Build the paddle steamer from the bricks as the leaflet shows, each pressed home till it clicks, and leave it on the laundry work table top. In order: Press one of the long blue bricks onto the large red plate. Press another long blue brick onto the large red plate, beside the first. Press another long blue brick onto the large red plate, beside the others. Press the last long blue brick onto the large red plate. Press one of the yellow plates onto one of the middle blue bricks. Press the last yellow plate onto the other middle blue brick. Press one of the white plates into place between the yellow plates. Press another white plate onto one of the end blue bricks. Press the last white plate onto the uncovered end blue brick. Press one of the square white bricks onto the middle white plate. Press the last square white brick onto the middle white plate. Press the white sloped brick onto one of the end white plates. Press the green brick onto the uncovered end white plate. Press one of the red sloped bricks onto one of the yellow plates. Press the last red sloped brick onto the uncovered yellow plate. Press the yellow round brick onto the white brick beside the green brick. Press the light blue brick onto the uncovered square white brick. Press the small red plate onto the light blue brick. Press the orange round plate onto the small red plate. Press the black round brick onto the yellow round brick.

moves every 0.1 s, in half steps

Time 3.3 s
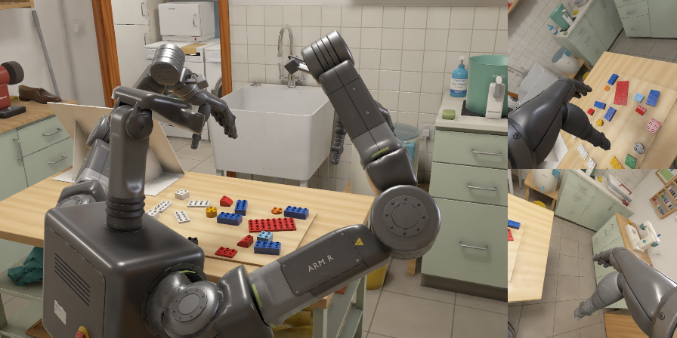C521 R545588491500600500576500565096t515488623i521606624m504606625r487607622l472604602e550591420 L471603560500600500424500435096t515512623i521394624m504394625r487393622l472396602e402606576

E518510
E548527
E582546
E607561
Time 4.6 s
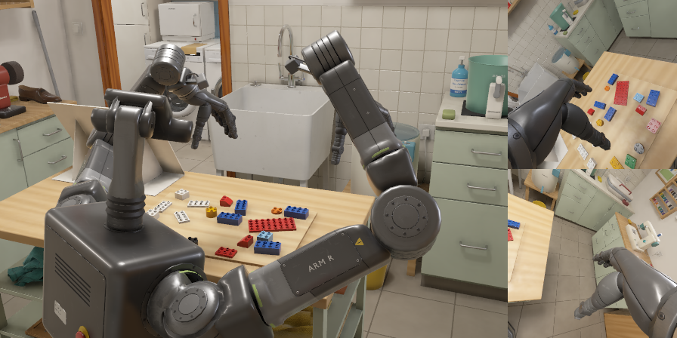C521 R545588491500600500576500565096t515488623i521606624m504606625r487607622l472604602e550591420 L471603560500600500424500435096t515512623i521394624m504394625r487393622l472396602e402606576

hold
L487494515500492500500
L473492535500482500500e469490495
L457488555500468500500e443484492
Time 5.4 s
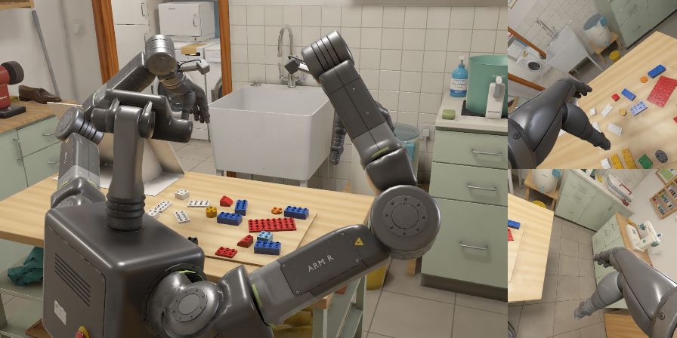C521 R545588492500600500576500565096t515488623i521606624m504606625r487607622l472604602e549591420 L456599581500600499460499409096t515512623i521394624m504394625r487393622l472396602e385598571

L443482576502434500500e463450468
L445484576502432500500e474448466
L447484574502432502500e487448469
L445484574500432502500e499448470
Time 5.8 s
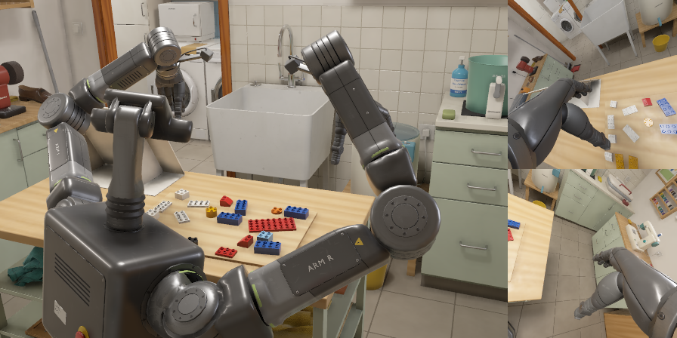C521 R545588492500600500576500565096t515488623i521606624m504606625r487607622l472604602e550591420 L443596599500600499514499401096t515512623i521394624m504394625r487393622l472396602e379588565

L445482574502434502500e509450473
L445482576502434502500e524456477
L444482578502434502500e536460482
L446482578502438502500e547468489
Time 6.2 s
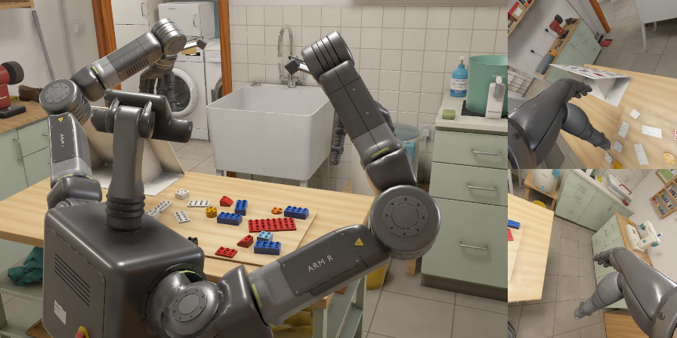C521 R545589492500600500576500565096t515488623i521606624m504606625r487607622l472604602e550591420 L432594614500600499554499416096t515512623i521394624m504394625r487393622l472396602e383579560

L447482574502446502500e554478499
L454484563502458502500
L465488550502468502500
L478490536502480502500
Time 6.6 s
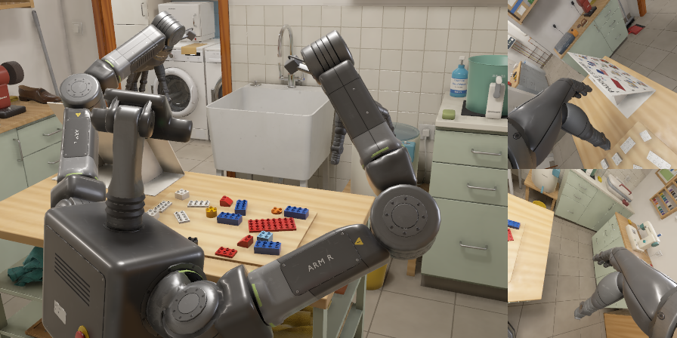C521 R544588492500600500576500565096t515488623i521606624m504606625r487607622l472604602e550591420 L421591630500600499580500440096t515512623i521394624m504394625r487393622l472396602e393576560

L486494523502488500500
L493496509
L498496500
hold
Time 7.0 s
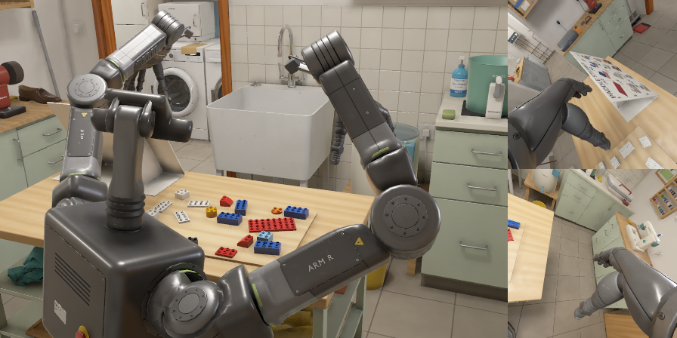C521 R545588492500600500576500565096t515488623i521606624m504606625r487607622l472604602e550591420 L420590633500600500582500443096t515512623i521394624m504394625r487393622l472396602e397576561

hold
hold
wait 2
L499494492
hold
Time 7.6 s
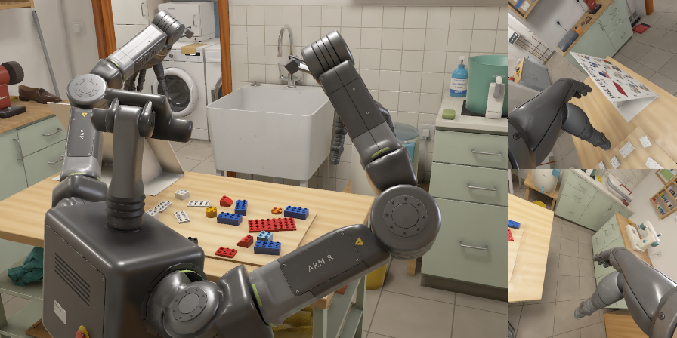C521 R545588492500600500576500565096t515488623i521606624m504606625r487607622l472604602e550591420 L420590632500600500582500443096t515512623i521394624m504394625r487393622l472396602e397576561

hold
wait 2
Lr500501500
Li501500500m501500500r500518501l500505503
Li502500500r500547490l503533506
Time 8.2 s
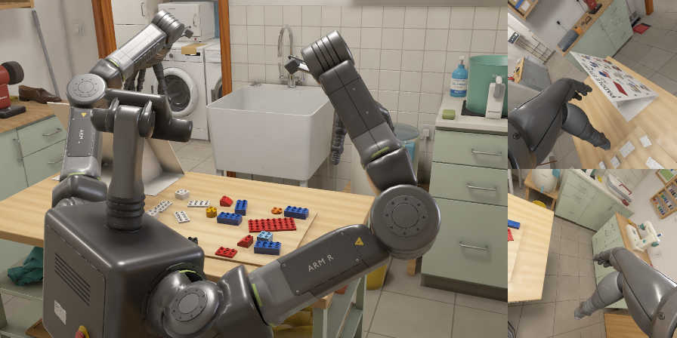C521 R545588492500600500576500565096t515488623i521606624m504606625r487607622l472604602e550591420 L420590632500600500582500443096t515512623i522395624m505394625r487406623l472400605e397576561

Li502500500m502500500r502561461l507560489
Lr503542450l507555459
Lr502516460l502526455
Lr501502482l501504474
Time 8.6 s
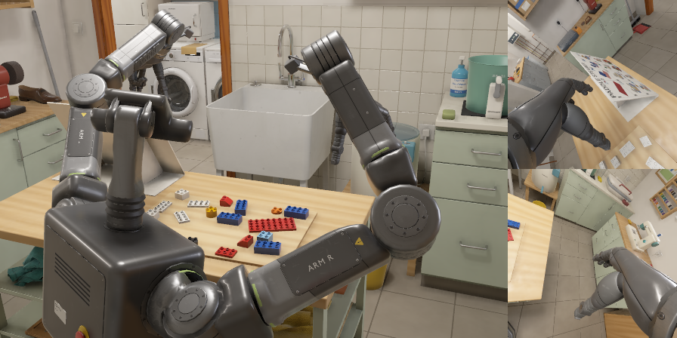C521 R545588492500600500576500565096t515488623i521606624m504606625r487607622l472604602e550591420 L420590632500600500582500443096t515512623i523394624m506394625r490460570l478462565e397576561

Ll500499491
R499498494 L502498496t500498501i500505501m500502500r500500498l501500496
R502498480e500496480 L515508488500504500500t500493501i500511501m500508500
R506498459500502500500e499492454 L532518481500508500500t500489501i501513501m500512500
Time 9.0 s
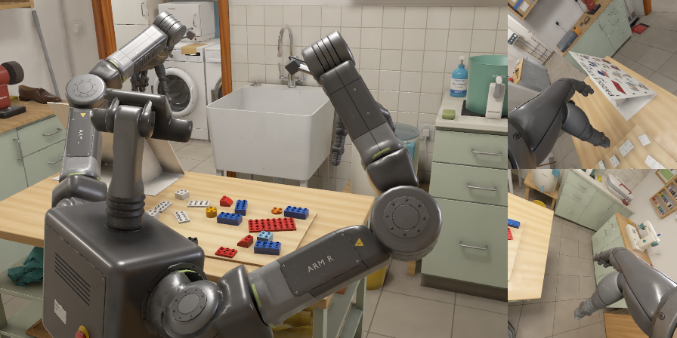C521 R545589489500600500576500565096t515488623i521606624m504606625r487607622l472604602e550591419 L422592631500600500581500441090t515507624i523404626m506399625r490460567l479461560e396576561

R509498435500504500500e497488426 L551530469500514500500t500488501i501505500m500512500
R514500416500504500500e490488403 L566542461500520500500t500495500i500503500m500505500
R516502400500506500500e482490383 L582554456500528500500t500497500
R519506388500508500500e473498372 L591564451500536500500t500486500i499508500m500506499r500499498l500500498
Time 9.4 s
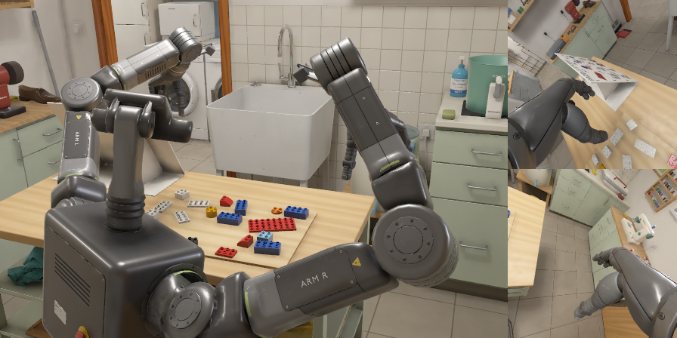C521 R548589471500600500579500562096t515488623i521606624m504606625r487607622l472604602e547589399 L437602623499600500570501428075t515498624i524409626m506407625r490460566l479461560e393578562

R520508383500508500500e472512382 L593568448500542500500t500498500i500501500m500501500r500499500l500500499
R518514384500510502500e480534402 L593574450500544500500m500501500
R519518386500510500500e483546415 L594576452498544498500r500500501l500500501
R519524388500510500500 L590578455498544498500
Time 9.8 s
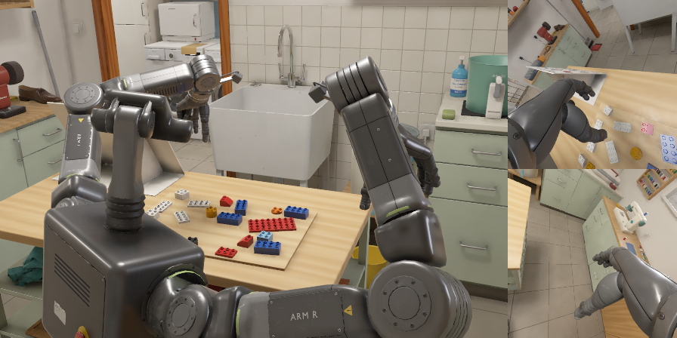C521 R552593447500600501583500556096t515488623i521606624m504606625r487607622l472604602e543595376 L457618613499600500544501410072t515496624i524409626m506410625r490460566l479461559e394582565

R517534390500508500500 L586582455500546498500
R515544394498508500500 L584586455500546498500e521538524
R513554412498508500500 L576590460500542498500
R509560429498508500500 L571598465500540500500
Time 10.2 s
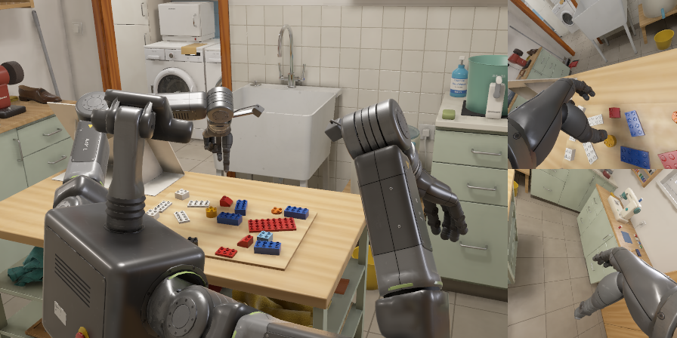C521 R556604426500600501586500551096t515488623i521606624m504606625r487607622l472604602e538610361 L475637604499600501513501401072t515497624i524409626m506410625r490460566l479461560e398589569

R505560453 L557594470500534500500
R501554472500504500500 L542588478500526498500
R499540488 L525574487500518498500e513524511
R498526496 L513560493500512498500e509516507
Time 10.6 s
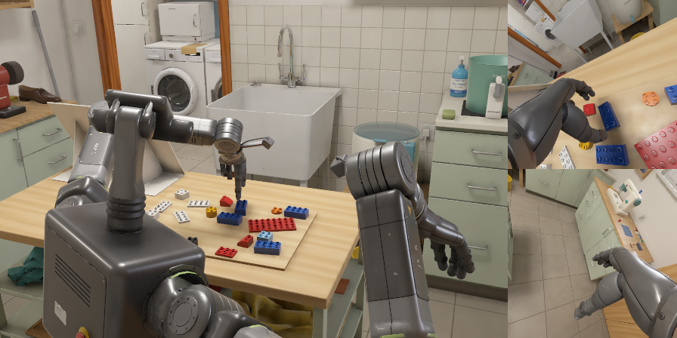C521 R557614421500600501587500549096t515488623i521606624m504606625r487607622l472604602e533620353 L483653600499600501496501400072t515497624i524409626m506410625r490460566l479461560e403595572

R498514500 L506542497
L500526500
L498512500
hold
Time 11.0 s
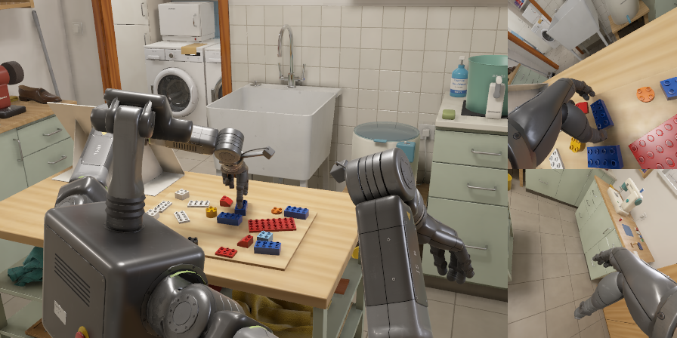C521 R557616421500600500587500549096t515488623i521606624m504606625r487607622l472604602e532622352 L484660599500600501494501400072t515497624i524409626m506410625r490460566l479461560e404597573

hold
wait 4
R496496498 L496498502
R496494498 L494498503
hold
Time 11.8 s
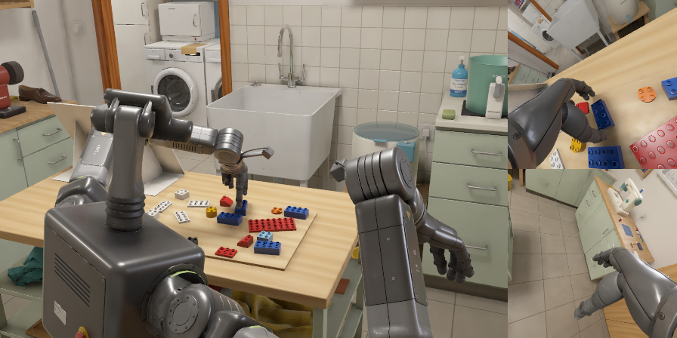C521 R557615421500600500587500549096t515488623i521606624m504606625r487607622l472604602e532621352 L484660600500600501494501400072t515497624i524409626m506410625r490460566l479461560e404597573

L498498500
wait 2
L498508498498502500500
L498520498
L498524498
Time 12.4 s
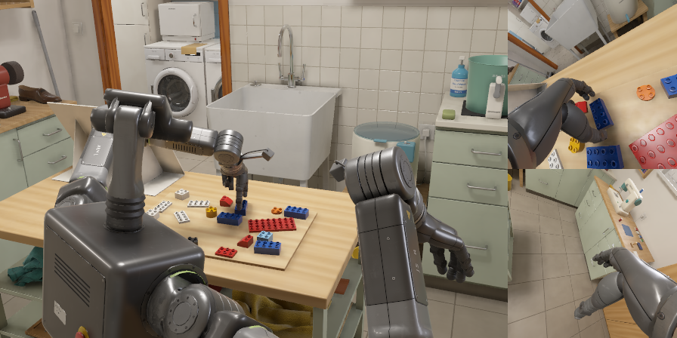C521 R557615421500600500587500549096t515488623i521606624m504606625r487607622l472604602e532621352 L484663599499600500493500400072t515497624i524409626m506410625r490460566l479461560e404598574

L498520500t500498500i500501500m500502500
L498512500t500495500i500504500m500505500
Lm500505500
Lt500495500i500504500m500505500
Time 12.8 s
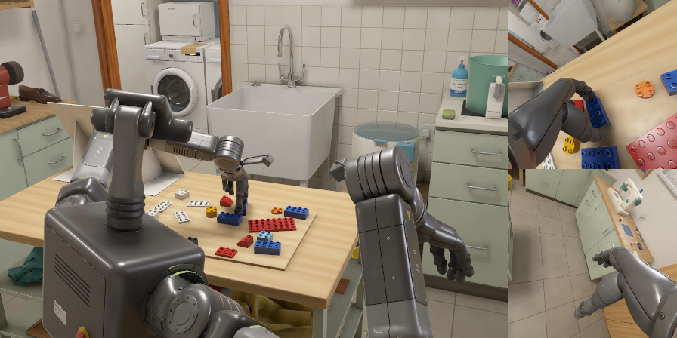C521 R557615421500600500587500549096t515488623i521606624m504606625r487607622l472604602e532621352 L484666600500600500493500400065t515493624i524413626m506414625r490460566l479461560e404600574

Lt500496500i500504500m500505500
Lt499500500i500504500m500501500
Li500504500m500499500
Lt500495500i500501500m500502500
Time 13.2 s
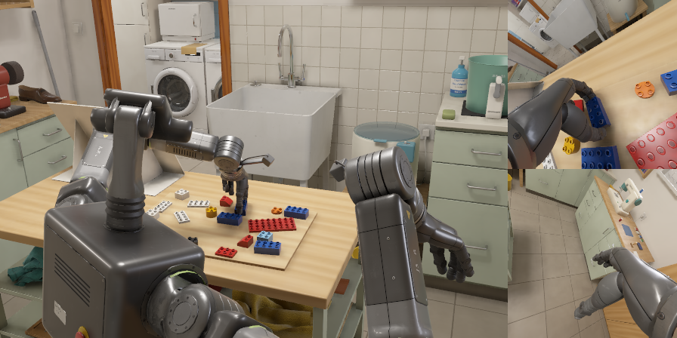C521 R557615421500600500587500549096t515488623i521606624m504606625r487607622l472604602e532621352 L484666600500600500493500400062t515493624i524416626m506415625r490460566l479461560e404600574

Lt502475497i499509499m500512498r500500498l500500498
Lt504458491i499518498m500520496r500500497l501500497
Lt504453486i498523496m500523493r500500497
Lr500500497l501499497
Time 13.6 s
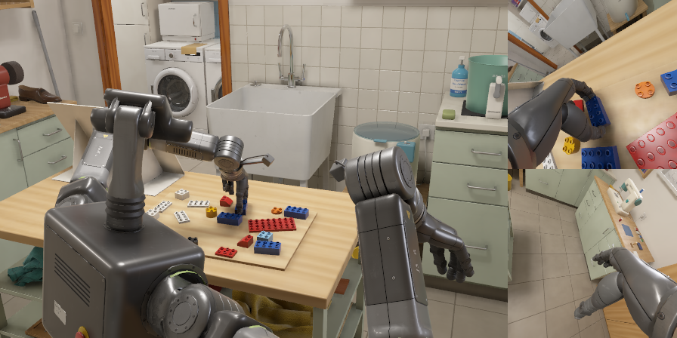C521 R557615421500600500587500549096t515488623i521606624m504606625r487607622l472604602e532621352 L484666600500600500493500400057t515489624i524417625m507417625r490460564l479461557e404600574

Lt504453485i498526495m499526493r500500497
Lr500500497l500500498
Lr500500497l500500498
hold
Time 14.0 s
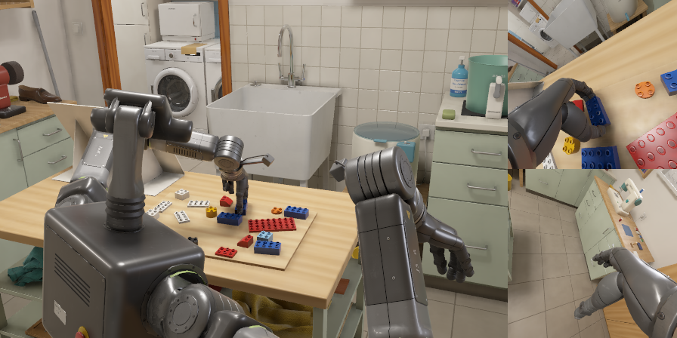C521 R557615421500600500587500549096t515488623i521606624m504606625r487607622l472604602e532621352 L484666600500600500493500400057t516489625i524417625m506417625r490460561l479460554e404600574

L498480498r500499497l500499498
L500458498500502500500
L505446491500514498500
L514446478500530500500r499499499l500499499
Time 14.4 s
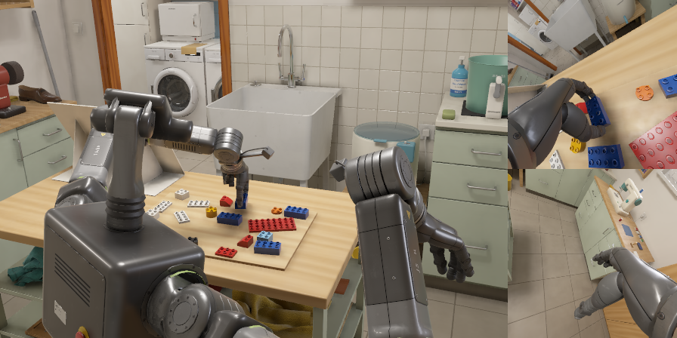C521 R557615421500600500587500549096t515488623i521606624m504606625r487607622l472604602e532621352 L484659599500600500489500401057t516489625i524417625m506417625r491459557l479460552e403598574

L524462463500546500500
L533482452500560500500
L533496452500566500500r500499499
L533498452500568500500
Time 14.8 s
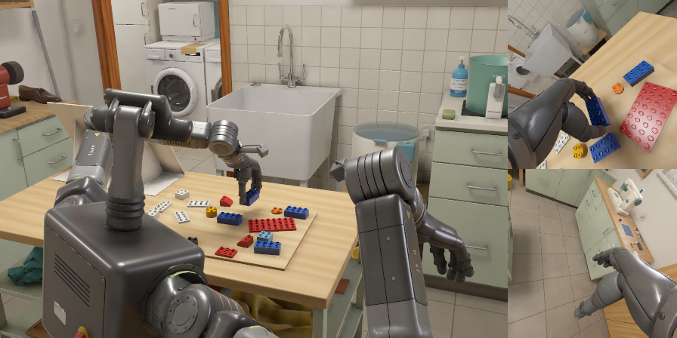C521 R557615421500600500587500549096t515488623i521606624m504606625r487607622l472604602e532621352 L491654590499600500450500413057t516489625i524417625m506417625r490458557l478459551e400598574

L532498455500568500500e492510503
L532498455498566500500e494508503
L532498455498566498500e500512504
L534498454500568498500e509514505
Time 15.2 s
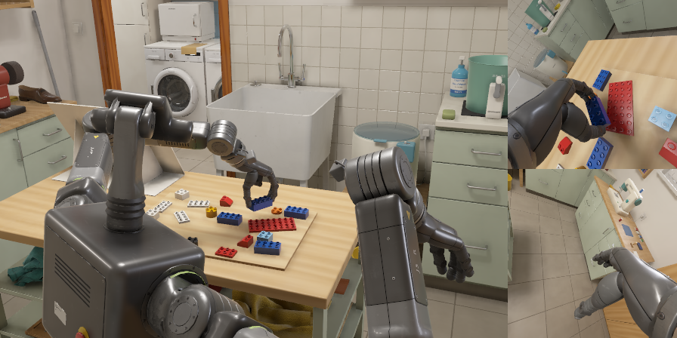C521 R557615421500600500587500549096t515488623i521606624m504606625r487607622l472604602e532621352 L498654580499600500415499448057t516489625i524417625m506417625r490457556l478459551e399601574

L532502457500562498500e515512505
L530508459500554500500e521510504
L521518466500544500500
L514526478500532498500
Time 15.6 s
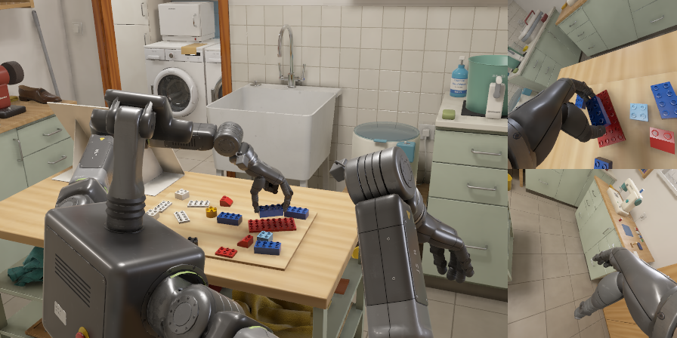C521 R557615421500600500587500549096t515488623i521606624m504606625r487607622l472604602e532621352 L504656572499600501402499483057t516489625i524417625m506417625r490457556l478459551e403603575

L505528489498518500500
L500522496498508500500
L498512498
hold
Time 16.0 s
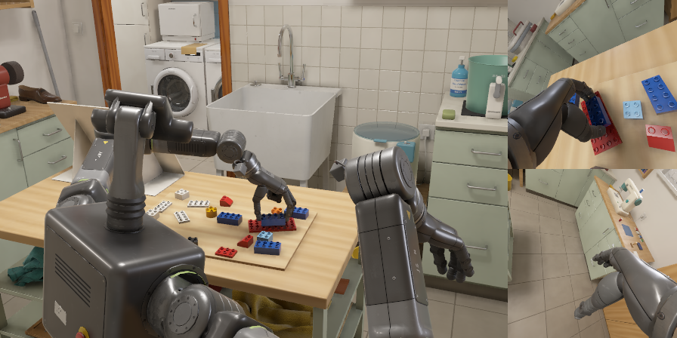C521 R557615421500600500587500549096t515488623i521606624m504606625r487607622l472604602e532621352 L506661570499600500400499495057t516489625i524417625m506417625r490457556l478459551e405606576

hold
hold
hold
L496500502504498500500
L494504503
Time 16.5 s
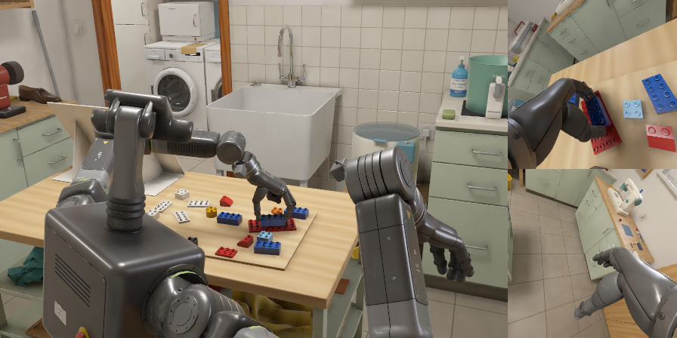C521 R557615421500600500587500549096t515488623i521606624m504606625r487607622l472604602e532621352 L506662570499600502400499494057t516489625i524417625m506417625r490457556l478459551e404606576

L496506500
L496508498502500500500
hold
hold
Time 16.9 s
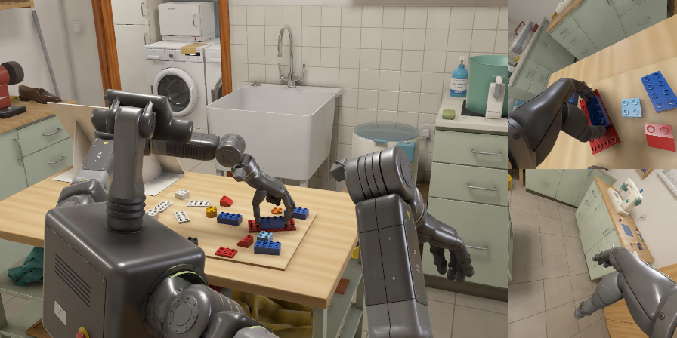C521 R557615421500600500587500549096t515488623i521606624m504606625r487607622l472604602e532621352 L505663570499600503400499494057t516489625i524417625m506417625r490457556l478459551e404607576

hold
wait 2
L498504500
L498512500
L498520500
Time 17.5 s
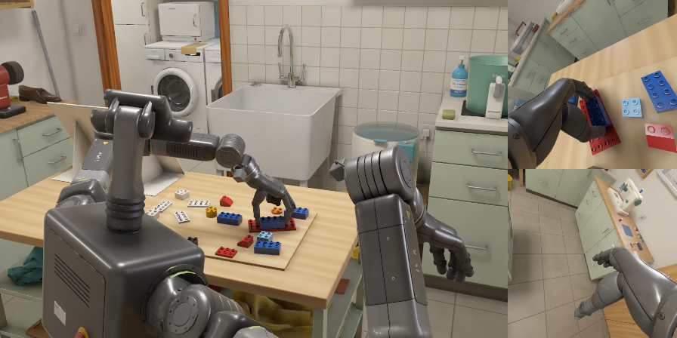C521 R556615420500600500587500549096t515488623i521606624m504606625r487607622l472604602e532621352 L506664570499600503400500494057t515489625i524418625m506417625r490457556l478459551e404607576

L498528500
L496530500
L496532500
L496532502
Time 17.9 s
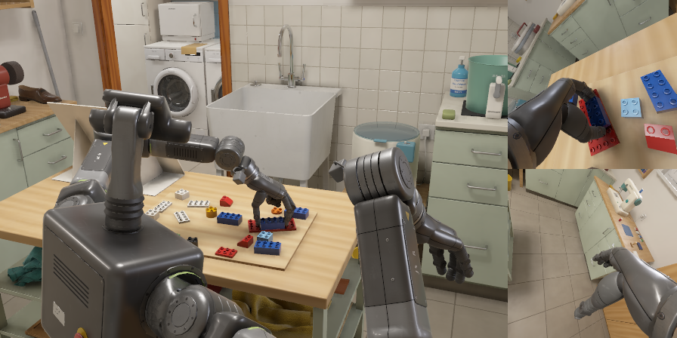C521 R556615420500600501587500549096t515488623i521606624m504606625r487607622l472604602e532621352 L506664570500600504400501494057t515490624i523418625m506418625r490457556l478459551e404608576

L496532502
hold
R500498504
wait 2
L496532500
hold
L496534500
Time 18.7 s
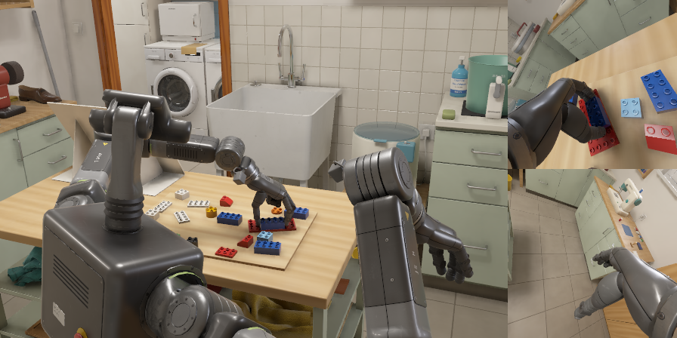C521 R556615420500600501587500549096t515488623i521606624m504606625r487607622l472604602e532621352 L506665570500600504400501493057t515490624i523419625m506418625r490457556l478459551e404608576

hold
L496534500
L496536502
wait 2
L494524501
L494514501
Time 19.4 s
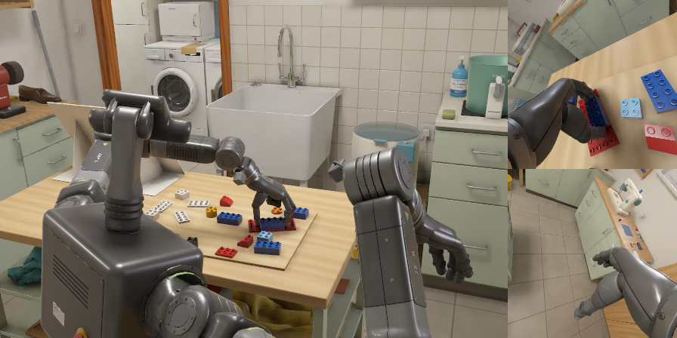C521 R556615420500600501587500549096t515488623i521606624m504606625r487607622l472604602e532621352 L506665570500600504400501494057t515490624i523419625m506419624r490457556l478459551e404608576

L496510500
L496506500
L496498500
L496490500
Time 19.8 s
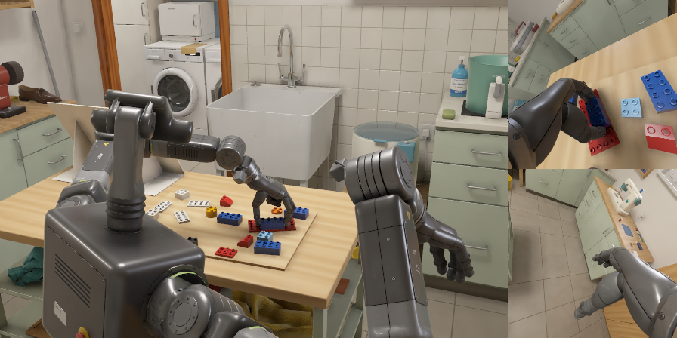C521 R556615420500600500587500549096t515488623i521606624m504606625r487607622l472604602e532621352 L506665570500600503400500494057t515490624i523419625m506418625r490457556l478459551e404608576

L496478500
L496466500500502500500
L494462503500510500500
L491464507500520500500
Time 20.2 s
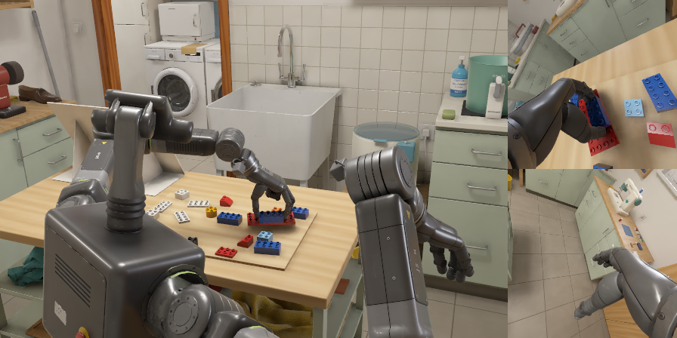C521 R557615421500600500587500549096t515488623i521606624m504606625r487607622l472604602e532621353 L505659571499600503400499497057t515490624i524419625m506418625r490457556l478459551e403606576

L485478512500538498500
L482492516500554498500e490522505
L480500518500560500500e505526506
L482498518500562500500e515522505
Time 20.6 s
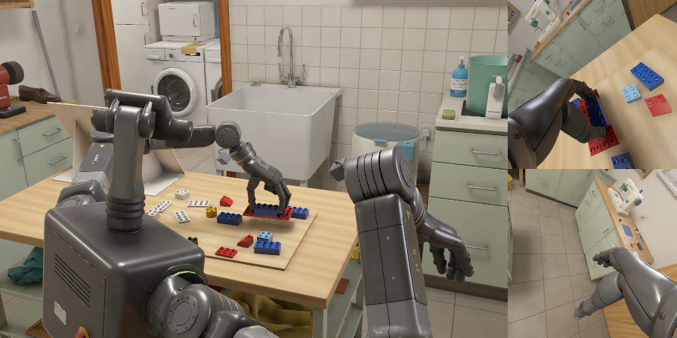C521 R556615421500600500587500549096t515488623i521606624m504606625r487607622l472604602e532621352 L502656574501600503405500531057t515490624i524419625m506418625r490457556l478459551e402610577

L483500516500564498500
L483500516500562498500
L482502516500556498500
L483506514500548500500
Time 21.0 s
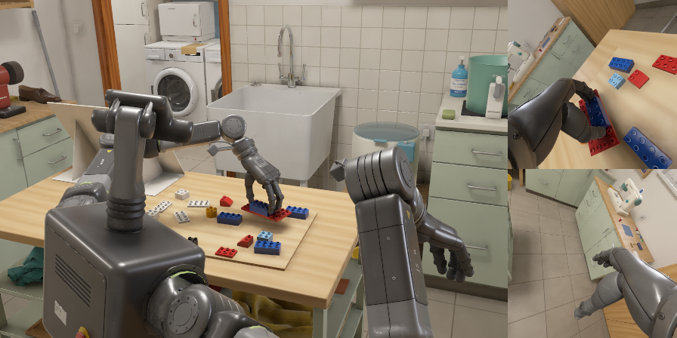C521 R557615421500600500587500549096t515488623i521606624m504606625r487607622l472604602e532621352 L499656577503600502427501569057t515490624i524419625m506418625r490457556l478459551e408615578

L489520509500532500500
L494532503500516500500
L496532502e500508500
L498522500
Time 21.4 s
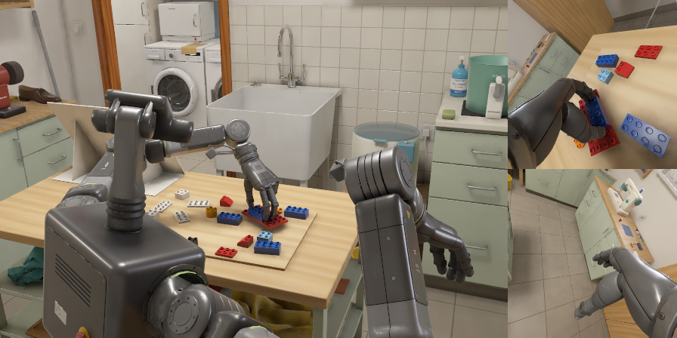C521 R557615421500600500587500549096t515488623i521606624m504606625r487607622l472604602e532621352 L497662578503600501439501579057t515490624i524419625m506418625r490457556l478459551e410618578

L498508500
hold
hold
L498500500
L498504498
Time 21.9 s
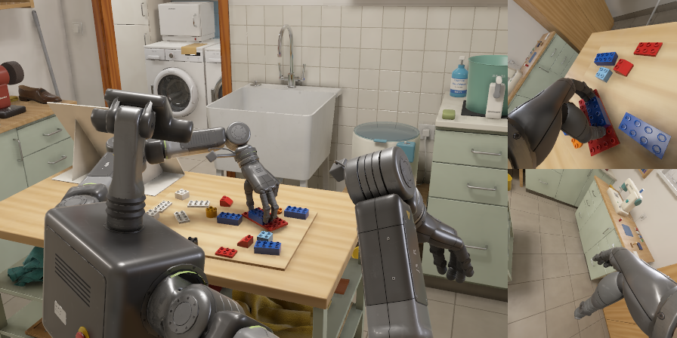C521 R556615421500600500587500549096t515488623i521606624m504606625r487607622l472604602e532621352 L498663578503600501439501579057t515490624i524419625m506418625r490457556l478459551e410618578

L498508498
L498508500
L498506500
hold
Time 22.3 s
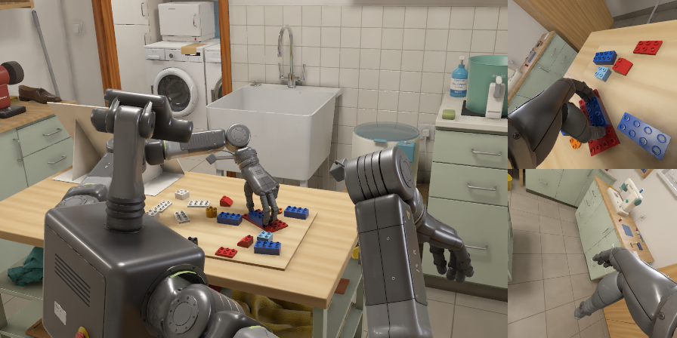C521 R556615420500600500587500549096t515488623i521606624m504606625r487607622l472604602e532621352 L497665578503600501439501579057t515490624i524419625m506418625r490457556l478459551e410619578

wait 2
L498502500t502462492i499518498m500518496
L498498500t501487499i500506500m500506499
Lt500501500i500499500m500499500
L498498500t500501500
Lt500501500i500498500m500499500
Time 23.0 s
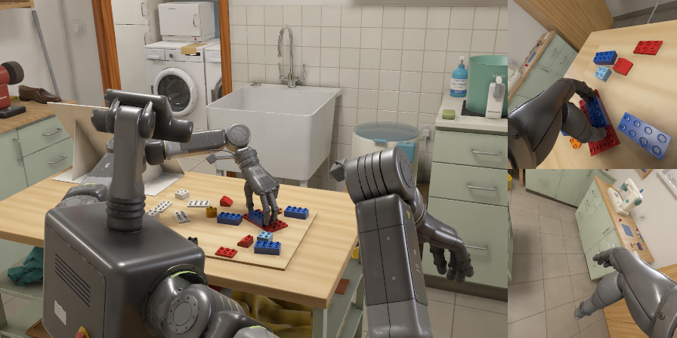C521 R557615421500600500587500549096t515488623i521606624m504606625r487607622l472604602e532621352 L498664578503600501439501579062t515493624i524417625m506417625r490457556l478459551e410619578

L498494500t500501500i500498500m500498500
L498480500t500505499i500495500m500495500r500501501l500501501
L496468498t500505500i500494500m500493500r500501504l500501504
L482460500500490500500i500493500m500492500l500501503
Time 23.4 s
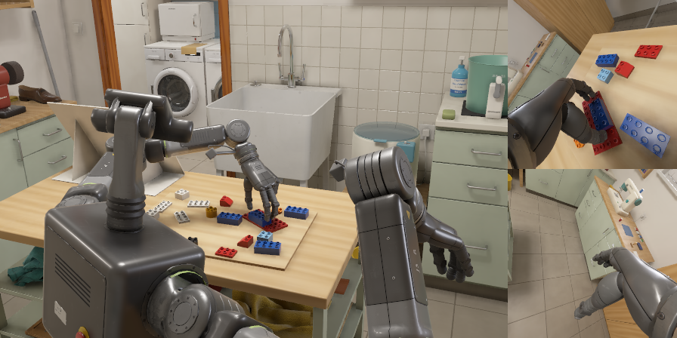C521 R557615421500600500587500549096t515488623i521606624m504606625r487607622l472604602e532621352 L497660578503600501438501579073t515498624i524411625m506410625r490459559l478460554e410618578

L466460503500478500500i500497500m500497500r500501507l501501506
L444474508500462502500t500499500r500501505
L431490509498450502500i500501500r500501504l501501504e401492494
L431498509496448502500m500501500r500500502
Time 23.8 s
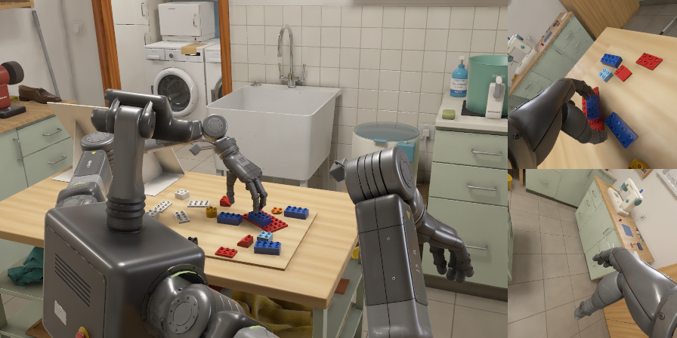C521 R556615421500600500587500549096t515488623i521606624m504606625r487607622l472604602e532621352 L485656580502600502418500557074t515498624i524409625m506408625r490460565l479461559e395616577

L440500506496454502500l500500501
L452510505498462502500
L464518504500472502500
L478520502500486502500
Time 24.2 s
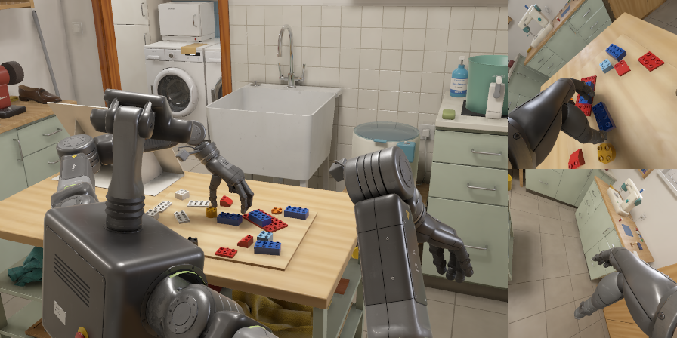C521 R556615421500600500587500549096t515488623i521606624m504606625r487607622l472604602e532621352 L476659581500600501406500534074t515498624i524409625m506409625r490460566l479461560e380617575

L492516501500496500500
hold
L500502500
hold
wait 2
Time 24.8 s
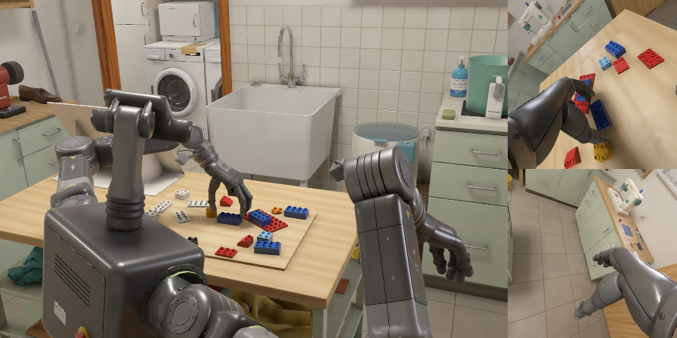C521 R556615421500600500587500549096t515488623i521606624m504606625r487607622l472604602e532621352 L476660581500600501406500534074t515498624i524409625m506409625r490460566l479461560e379618575

L498510498498500500500
L500522498
L500530500
L498526500
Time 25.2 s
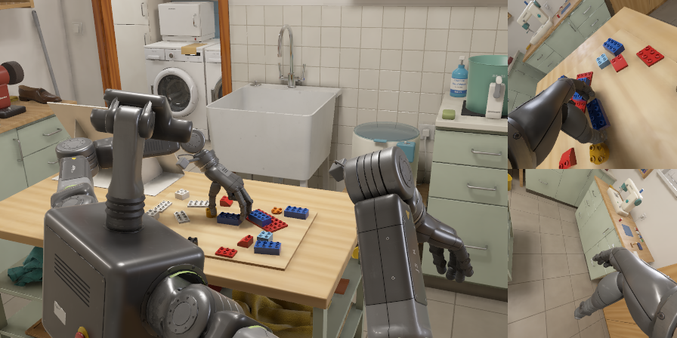C521 R556615421500600500587500549096t515488623i521606624m504606625r487607622l472604602e532621352 L476664581500600500406500534074t515498624i524409625m506409625r490460566l479461560e379619575

L498514498
L498504498
hold
hold
hold
